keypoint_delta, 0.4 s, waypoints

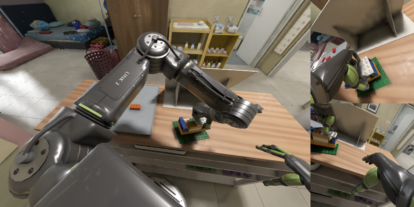R 404 437 99, -24 91 34, 24 -29 93, 96, tips 15 -12 123, 21 106 124, 4 106 125, -13 107 122, -28 104 102. L 220 418 286, -1 100 3, 20 3 -98, 33, tips 16 -14 108, 16 -80 107, 6 -45 63, -10 -43 56, -22 -41 51. Base. Head 33 47. Camera 509, 0 73 68, 100 0 0

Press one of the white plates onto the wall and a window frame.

R502501502499500500499500500 L501492502500500492498502501t499503503i499498503m500500500r500500500l501501501 B500500500
